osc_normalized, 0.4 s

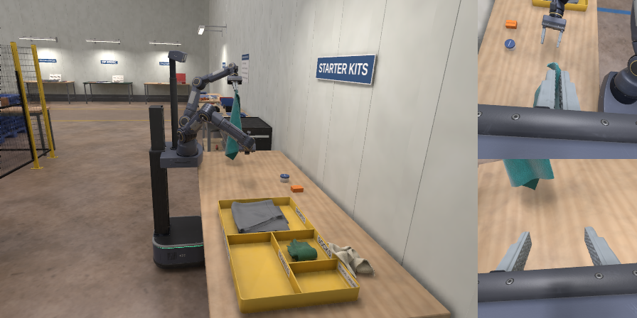R 468 -321 1027, 12 87 -49, 99 -14 0, 70. L 434 0 1419, 1 -74 -67, -100 -2 0, 6. Base. Camera 84 -2273 1594, 16 94 -30, 99 -16 2

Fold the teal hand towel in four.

[0.018, 0.008, -0.015, 0.025, -0.008, 0.003, -0.26, 0.003, 0.001, -0.169, 0.000, 0.001, -0.023, 0.87, 0.000, 0.000, 0.000]
